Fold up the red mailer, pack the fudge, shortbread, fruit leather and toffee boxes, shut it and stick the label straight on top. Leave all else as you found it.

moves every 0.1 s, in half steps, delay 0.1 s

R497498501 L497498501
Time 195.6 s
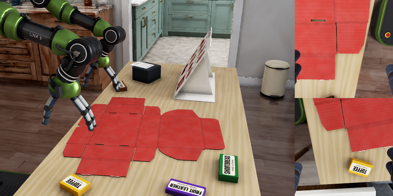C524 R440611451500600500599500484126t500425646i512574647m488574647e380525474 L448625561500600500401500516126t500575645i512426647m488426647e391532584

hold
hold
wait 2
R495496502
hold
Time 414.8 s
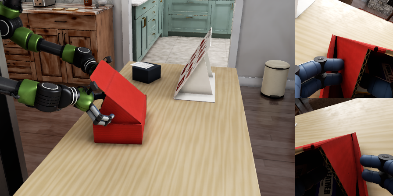C524 R470622489584553512499523403044t500469630i512530630m488531630e343563464 L472622544583553481493476403000t500509629i512492629m488492630e348564578

R498498499
R494496500
R472482496
R446466491t500496503i500504503m500504503
R428450483t500488514i500513514m500513514
R423442472497504503500t500486514i500516515m500516515
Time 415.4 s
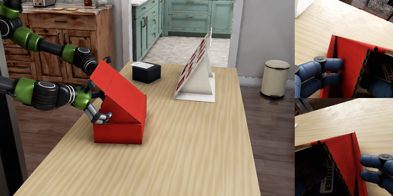C524 R465619488584554511498523403048t500467631i512532632m488532632e336560466 L472622544582553481492476403000t500509629i512492629m488492630e348564578

R435458449488516517500
R450480427476528532500t500492505i500507505m500506505
R467504420471536540500m500503501
R480518420470540542500
R490526428472540543500
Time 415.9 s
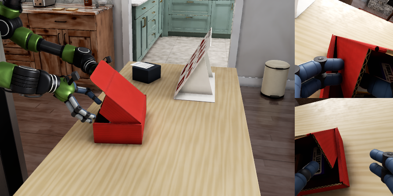C524 R454614478576565497485513402079t500452645i512548647m488548647e327553471 L472622544583553481492476403000t500509629i512492630m488492630e348564578

R502530430476540543500
R522532427477542547500
R547530423479544552500
R587512434481540546500
R623492453487532538500
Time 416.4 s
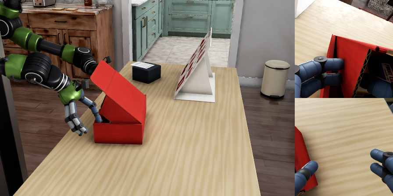C524 R454620463549581468460488409081t500451646i512549647m488548646e335559464 L472622544582553481492476403000t500509629i512492630m488492630e348564578

R649470487491522526500
R656460522495516520500
R649456560497516520500
R633458590497522527500
R610468620497530539500
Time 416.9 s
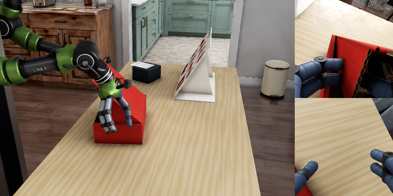C524 R483616463523587456449472419081t500451646i512549647m488548646e381574464 L472622544582553481493476403000t500509629i512492630m488492630e348564579

R586480639495538549500
R558494646498542554500
R539502641501544558500
R519512630506542555500
R509522618509540552500 L500500500500500500500
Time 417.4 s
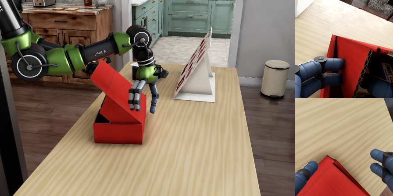C524 R497614486486587452443454432081t500451646i512549647m488548646e414569474 L472622544582553481493476403000t500509629i512492630m488492629e348564579

R495540602511536546500
R489550585509530539500
R488544557507522528500
R491526531505512515500
hold
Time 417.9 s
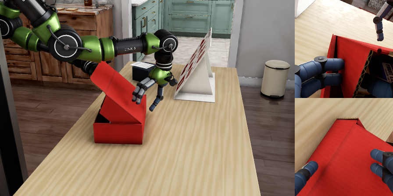C524 R496621507448578464446438443081t500451646i512549647m488548646e436557485 L472622544582554481493477403000t500509629i512492630m488492629e348564579

hold
hold
hold
R490508499499496502500 Lt500490494i500505498m500509495
R482516498496494505500 Lt500491494i500506498
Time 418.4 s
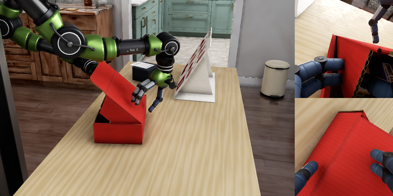C524 R496622508447578466446438443081t500451646i512549647m488548646e436557485 L472622544582553481493477403000t500509629i512492630m488492630e348564579

R477520498495492507500 Lt500497498i500502499m500503498
R479518499495494507500 Lt500501500i500499500m500499500
R487512500 L499500497t500503500i500497500m500498500
Rm500499501 L499498497t500504500i500496500m500497500
R492504499500498500500 Lt500505500i500495500m500496500
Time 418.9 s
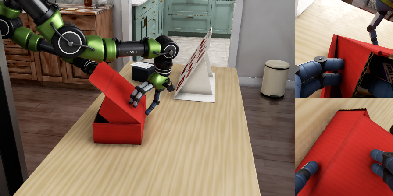C524 R493625508445575462451435443082t500451646i512549647m488551646e437556486 L472623544582553481493476403003t500511629i512491630m488490630e348564579

Rm500496502 L492494499t500512500i500488500m500487500
R494502498m500495501 L471480504t500519501i500482501m500477500
L448468509501500503500t500525511i500475511m500466510
Rm500494501 L428464512502498511500t500520512i500483510m500480510
L419470512505494521500m500493508
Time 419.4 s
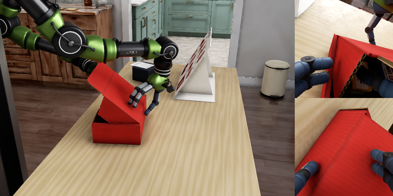C524 R493625508445574461452434442082t500451646i512549647m488551647e437556486 L468620545582554481493476403051t500534635i512469636m488462636e342560578

Rm500493501 L433480508508492532500i500493504m500501504
L454486505509490541500
Rm500493500 L471490503509488546500
Rm500493500 L480492503508486550500i500499501
Rm500492500 L482490502508484554500
